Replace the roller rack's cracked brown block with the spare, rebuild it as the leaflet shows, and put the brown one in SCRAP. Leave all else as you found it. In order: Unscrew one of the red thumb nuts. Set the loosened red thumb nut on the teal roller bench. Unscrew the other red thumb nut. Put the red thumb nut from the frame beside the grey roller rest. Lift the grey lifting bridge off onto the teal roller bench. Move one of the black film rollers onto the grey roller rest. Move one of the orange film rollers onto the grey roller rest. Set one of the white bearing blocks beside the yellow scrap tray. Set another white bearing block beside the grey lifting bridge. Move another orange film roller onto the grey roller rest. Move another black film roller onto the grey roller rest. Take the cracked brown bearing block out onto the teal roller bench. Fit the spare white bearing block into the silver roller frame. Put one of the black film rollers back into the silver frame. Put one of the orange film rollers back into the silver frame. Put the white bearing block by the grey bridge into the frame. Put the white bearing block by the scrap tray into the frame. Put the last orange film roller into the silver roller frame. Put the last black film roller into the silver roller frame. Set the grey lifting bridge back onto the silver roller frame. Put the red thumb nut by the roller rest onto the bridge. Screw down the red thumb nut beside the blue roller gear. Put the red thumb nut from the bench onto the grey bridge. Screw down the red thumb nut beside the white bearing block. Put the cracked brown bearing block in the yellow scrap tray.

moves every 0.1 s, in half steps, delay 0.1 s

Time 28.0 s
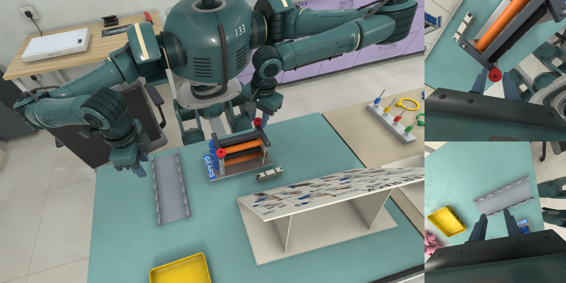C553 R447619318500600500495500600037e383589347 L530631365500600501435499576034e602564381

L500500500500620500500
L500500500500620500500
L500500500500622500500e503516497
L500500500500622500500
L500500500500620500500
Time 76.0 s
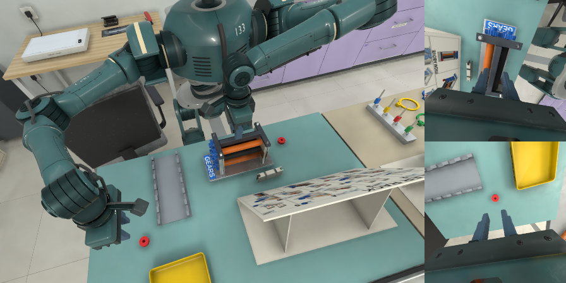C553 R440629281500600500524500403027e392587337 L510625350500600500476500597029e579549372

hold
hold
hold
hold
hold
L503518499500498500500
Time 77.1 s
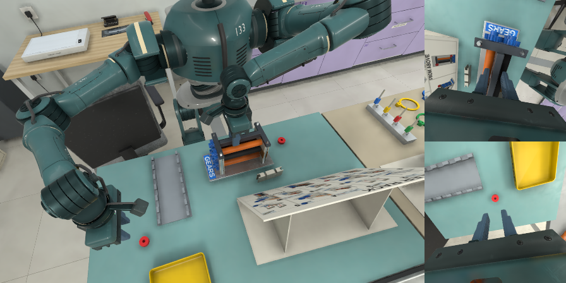C553 R440629281500600500524500403027e392587337 L509633349500600500475500597022e578553369

hold
hold
hold
L500500500500500500496
L500500500500500500505
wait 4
L500472500
L506446500
L539442499
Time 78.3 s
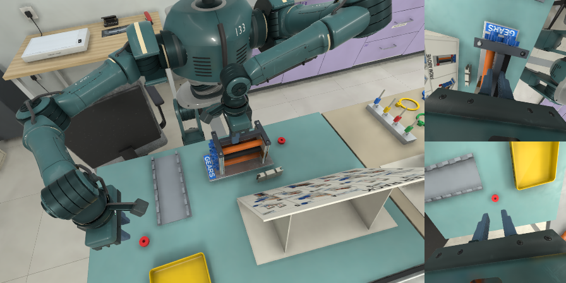C553 R440629281500600500524500403027e392587337 L509629349500600500475500597013e578552370

L574454500
L604478500e585496555
L621502500e591510561
L627514500e591522568
L627518500
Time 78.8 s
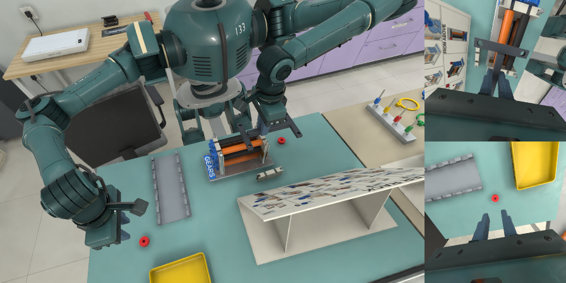C553 R440629281500600500524500403027e392587337 L533623349499600500475500597013e596550382

L617532498
L604554498
L585580498
L568600498e528546518
L558602499
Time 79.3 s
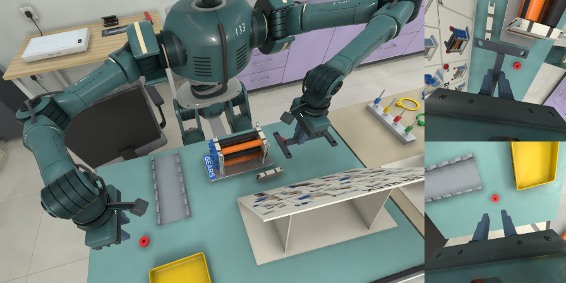C553 R440629281500600500524500403027e392587337 L561637348499600500475500597013e614562397

L551592499
L540572501
L527550501
L515524501
L504506499501500498500
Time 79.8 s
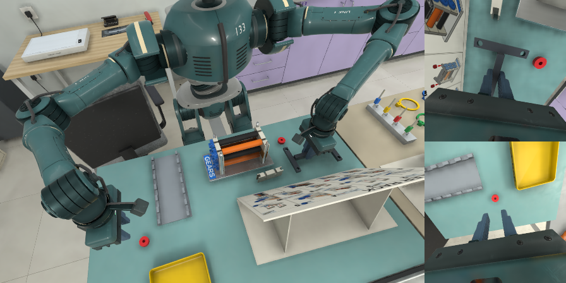C553 R440629281500600500524500403027e392587337 L572657348499600500475500597013e619572400

hold
hold
L500500500
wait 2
L500518500
L500534500
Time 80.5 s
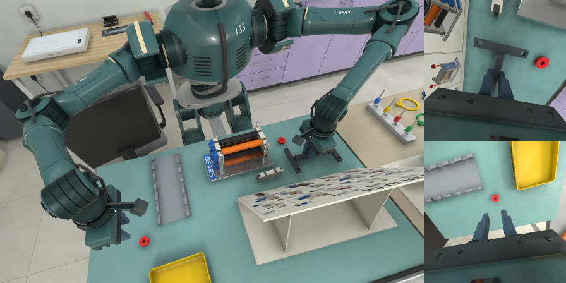C553 R440629281500600500524500403027e392587337 L572658348500600500475500597013e619572399

L500532500
L500520500500500500515
L499510502
hold
hold
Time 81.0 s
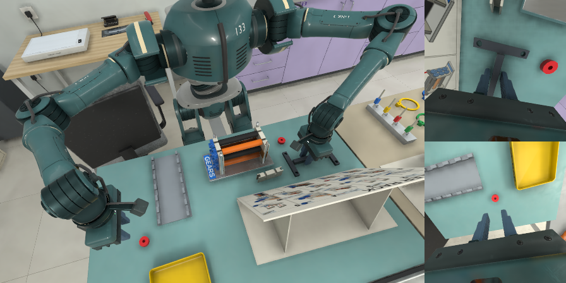C553 R440629281500600500524500403027e392587337 L572664348500600500475500597027e618576398

hold
hold
R524498523 L500476500
R551496547 L503448499500506500500e505474517
R575494571 L514428503500532500500e507464528
R588494583 L527422507500562500500e513466543
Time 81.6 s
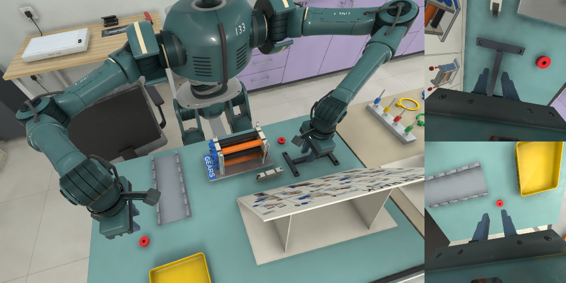C553 R447629288500600500524500403027e392587337 L572657348500600500479500598028e619573399

R593494587 L537430511500584500500
R593494587 L542444513500596500500
R592494589 L544450513502602501500
R594494590e557494465 L542452513503602499500
R594494588500498500500e571490461 L542454513501600498500
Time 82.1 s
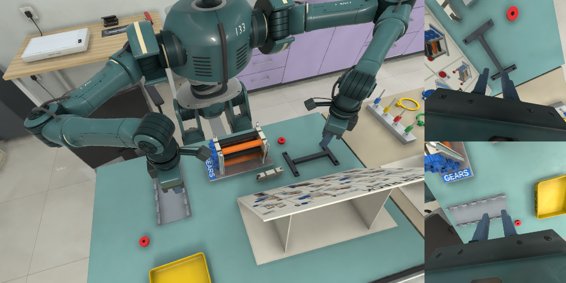C553 R472627311500600500524500403027e400588331 L583640351500600500558500582028e623569412

R594494588 L539456509500594500500
R594494588 L531464509502574501500e505496527
R593494587 L523476506501554498500e501492515
R593498587 L512488502501530498500
R591502585 L504496501
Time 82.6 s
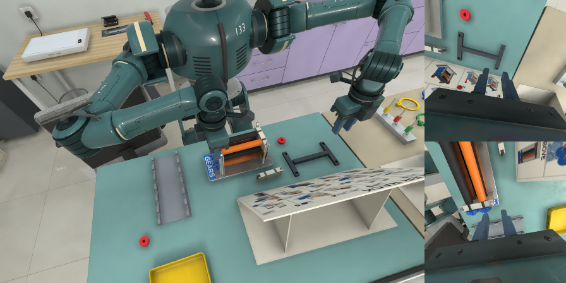C553 R498626335499600500525500403027e423586321 L591630353500600500596500527028e625568420

R586506581501498498500
R577506571
R558506554
R540504537
R519502517
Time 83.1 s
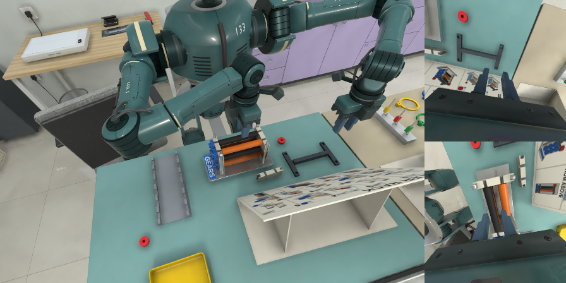C553 R518627353499600500526500403027e451585320 L591630354500600500597500526028e625568421

R506500506
hold
hold
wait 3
R500526500500502500500
R502550501500504500500
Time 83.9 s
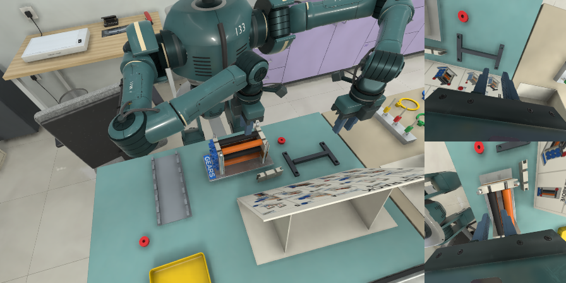C553 R519628354500600500526500403027e454585320 L591630353500600500597500526028e625568421

R499554502
R499544502500502500488
R499526502
hold
hold
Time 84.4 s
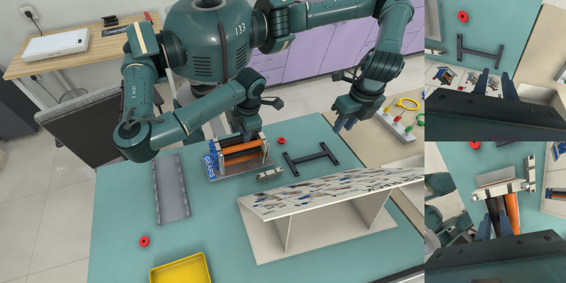C553 R519638355500600500523500403019e454591320 L591630353500600500597500526028e625568421

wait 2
R500476500
R501448498
R497422497e501448498 Le500502500
R486416493e484426499
R454438475e444440497
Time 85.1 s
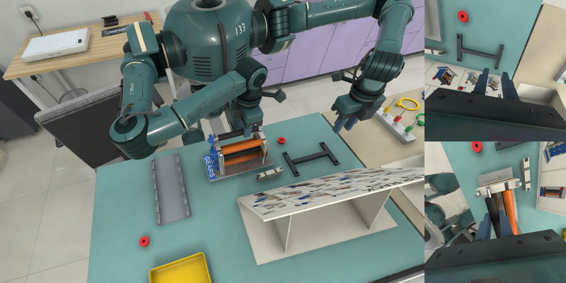C553 R519629354500600500524500403019e454585320 L591630353500600500597500526028e625568421

R420472457
R399498448502498501500
R394508444
R394512446499498502500
R396516447
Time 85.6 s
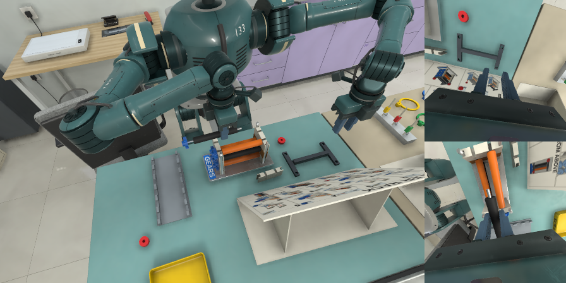C553 R499621344501600501524500403019e429580321 L591630353500600500597500526028e625568421

R401526449
R407542451
R420566457
R431584466500498500500e427528551
R440586471e444520546
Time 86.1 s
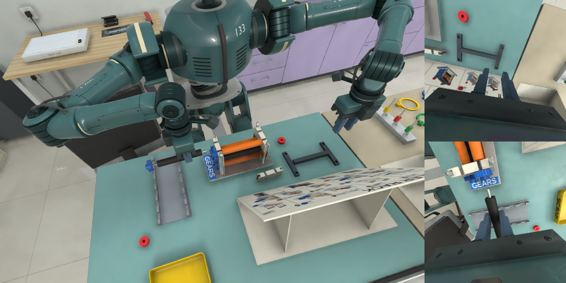C553 R473631331500600500525500403019e399587332 L591630353500600500597500526028e625568421

R450574474e456526540
R460558480e471522530
R473540486
R486520493
hold
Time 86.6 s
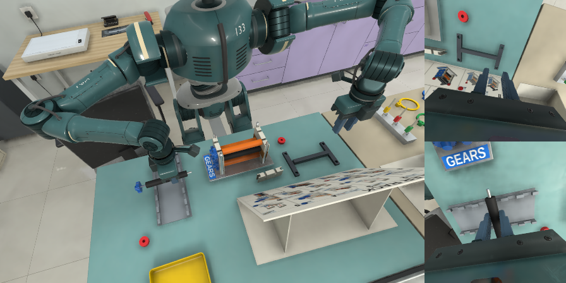C553 R460649325500600500526500403019e388593342 L591630353500600500597500526028e625568421

hold
hold
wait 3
R503518492502502501500
R502534488502504501500
R501540492
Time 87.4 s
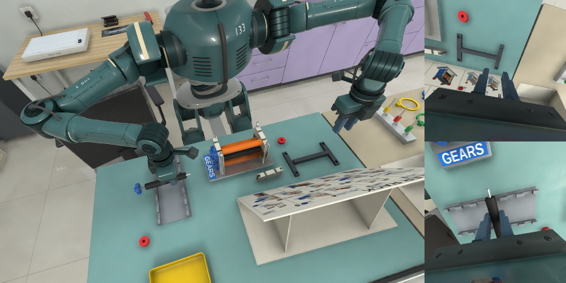C553 R460651324500600500525500403019e388593342 L591630354500600500597500526028e625568421

R501536496
R502530501
R500522500498500499510
R500512500500500500508
hold
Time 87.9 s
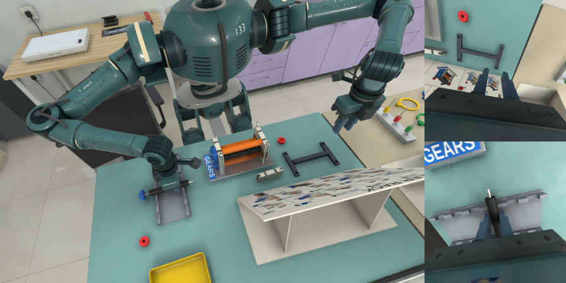C553 R460661323500600500524500403022e389597342 L591630353500600500597500526028e625568421

hold
hold
hold
hold
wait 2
R500474500
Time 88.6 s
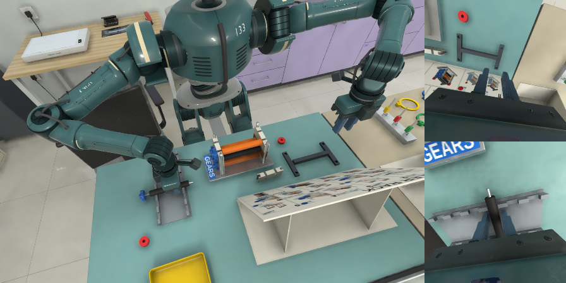C553 R460661323500600501524501403027e389597342 L591630353500600500597500526028e625568421

R502446501
R513426505
R530418512499500502500
R560422523
R586434534e579482438
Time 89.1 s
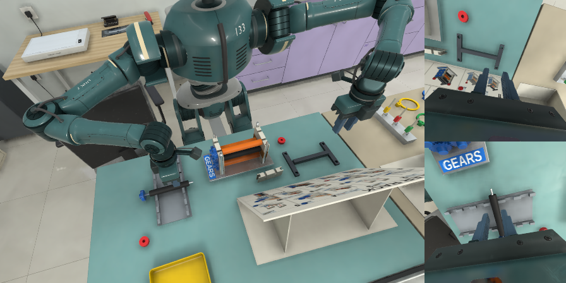C553 R463647324500600500524500403027e390593339 L591630353500600500597500526028e625568421

R597440538500500500500
R597442538
R597446538
R601452539
R606472541
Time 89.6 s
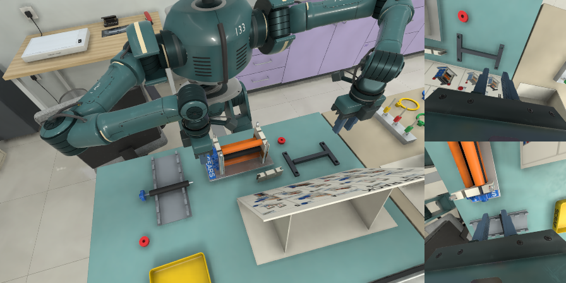C553 R488630333500600500524500403027e416588324 L591630353500600500597500526028e625568420

R608492542
R601504539
R587508535
R567506525
R545504518
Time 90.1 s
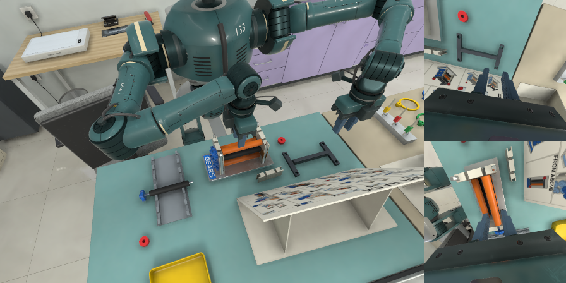C553 R515627344499600501524501403027e446585319 L591630353500600500597500526028e625568420

R523502508
hold
hold
hold
hold
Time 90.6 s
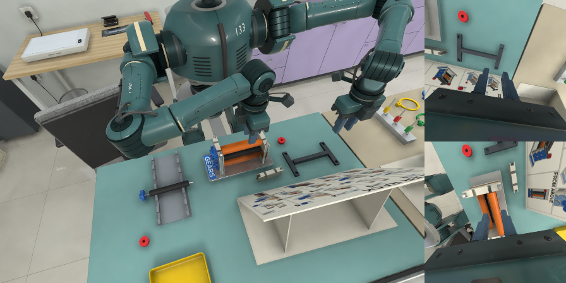C553 R521627346500600501524501403027e453585320 L591630353500600500597500526028e625568421

hold
hold
R500526500
R502548501
R502554501
R500544500498500499488
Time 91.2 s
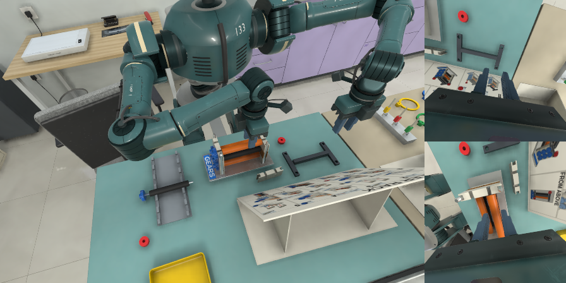C553 R522634346500600501524501403027e453588320 L591630353500600500597500526028e625568421

R500526500
hold
R500502500
hold
hold
R500478500
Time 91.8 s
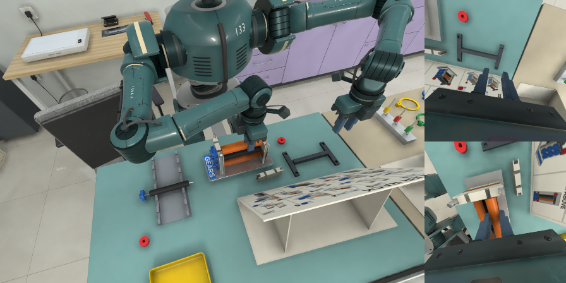C553 R521638346500600500524500403019e452591320 L591630353500600500597500526028e625568421

R500450500
R497422497e501446498 Le500500500
R488414492e487424500
R456436474e452442498
R422470456e414480498
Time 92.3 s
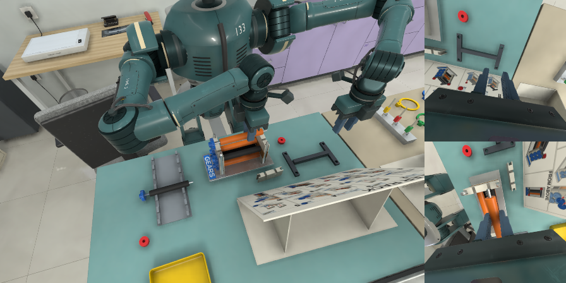C553 R520622345500600500524499403019e451581320 L591630353500600500597500526028e625568421

R403496445e387504501
R398508441
R397510443
R399516444
R405532446
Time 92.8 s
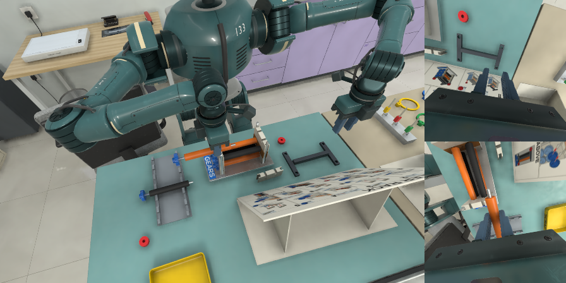C553 R493622330501600500524500403019e423580322 L591630353500600500597500526028e625568421

R412550448
R420570455
R427580460
R437578463
R443570468500502500500
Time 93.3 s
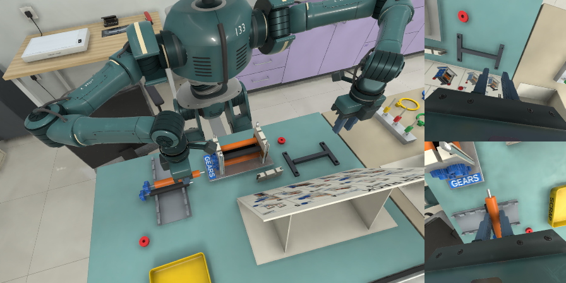C553 R471639318500600500524500403019e400589332 L591630353500600500597500526028e625568421

R457552477
R470536483
R484518490
hold
hold
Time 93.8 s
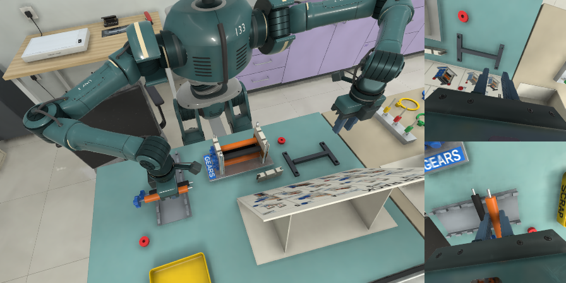C553 R462650313500600500523500403019e392592338 L591630353500600500597500526028e625568421

hold
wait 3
R504520501
R504538501502498501500
R502544501
R500538500
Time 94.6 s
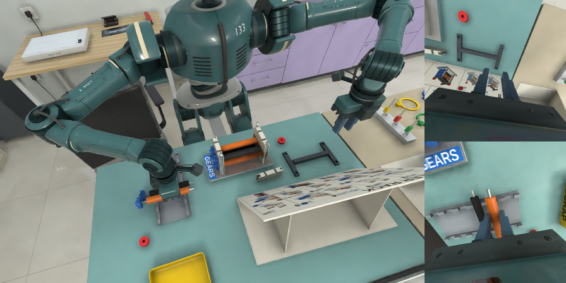C553 R463653313500600500524500403019e393594338 L591630353500600500597500526028e625568421

R501530503
R502524501498500499510
R500512500500500500508
hold
R500500500
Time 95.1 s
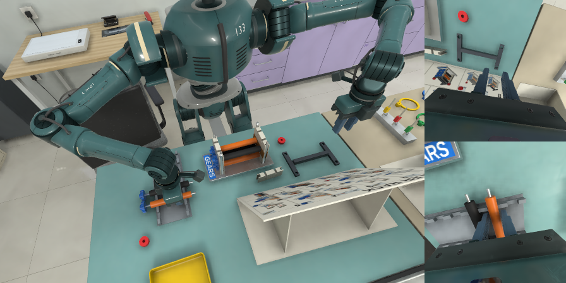C553 R463661313500600500524500403027e393597338 L591630353500600500597500526028e625568421

hold
hold
R500472500
R501440503500496500503
R516418516500478500500
R535414533500452500500
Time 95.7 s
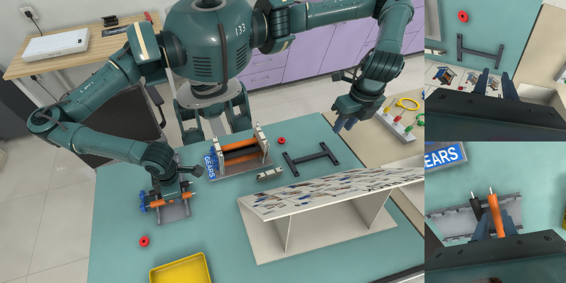C553 R463653314500600500527500404030e393595338 L591630353500600500597500526028e625568421

R559420554500422500500
R577432571499398502500
R583440578499388502500e581476450
R583442578502388501500e589470452
R577452576502396501500
